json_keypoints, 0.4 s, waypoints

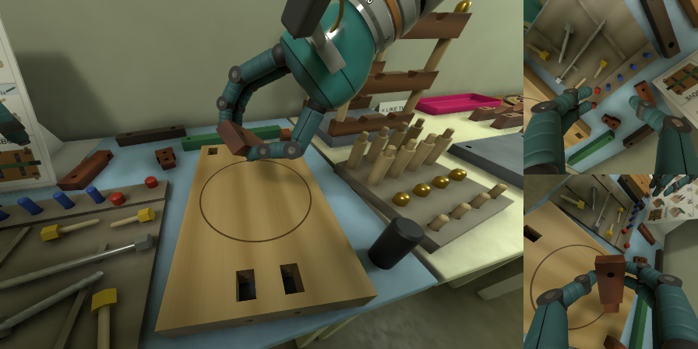R 393 22 140, 3 71 -71, 62 54 57, 31, tips 0 -24 144, 12 24 146, -12 23 146. L 370 298 162, 3 0 -100, 48 88 2, 52, tips 0 35 146, 12 -34 147, -12 -34 146. Base. Head 0 40. Camera 193 0 245, 77 0 -64, 0 -100 0
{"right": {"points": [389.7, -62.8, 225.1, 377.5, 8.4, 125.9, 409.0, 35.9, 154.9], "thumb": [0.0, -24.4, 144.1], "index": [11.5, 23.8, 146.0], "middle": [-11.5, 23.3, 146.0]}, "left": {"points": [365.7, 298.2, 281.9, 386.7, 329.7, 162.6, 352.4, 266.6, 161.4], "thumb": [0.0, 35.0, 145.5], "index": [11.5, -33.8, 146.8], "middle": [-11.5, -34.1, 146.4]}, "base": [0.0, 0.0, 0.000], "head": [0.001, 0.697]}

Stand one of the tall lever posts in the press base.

{"right": {"points": [330.1, -123.8, 206.1, 303.8, -17.3, 154.3, 338.1, -10.3, 164.0], "thumb": [0.0, 18.4, 118.2], "index": [11.5, -12.9, 127.2], "middle": [-11.5, -15.5, 126.6]}, "left": {"points": [365.6, 298.1, 282.0, 386.5, 329.5, 162.7, 352.5, 266.9, 161.5], "thumb": [0.0, 35.2, 145.1], "index": [11.5, -33.3, 146.6], "middle": [-11.5, -33.8, 146.4]}, "base": [-0.1, 0.2, 0.000], "head": [0.002, 0.697]}
